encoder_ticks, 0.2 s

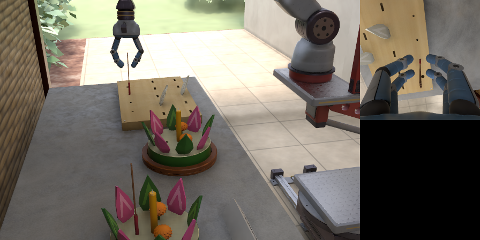R joints 4 46 69 11 64 -2, 989 -10 974, 5 17 -98, 99 -12 3, 25, tips 18 -21 146, 18 20 146, -18 21 146, -18 -21 146. Torso joints 392. Base. Camera 1037 1342 1379, -15 -89 -43, -98 18 -2
2098,2567,2831,2175,2776,2021,25,18,-21,146,18,20,146,-18,21,146,-18,-21,146,392,0,0,2048

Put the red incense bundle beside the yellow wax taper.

2098,2568,2835,2175,2772,2020,26,18,-21,146,18,21,146,-18,20,147,-18,-21,146,392,0,0,2048
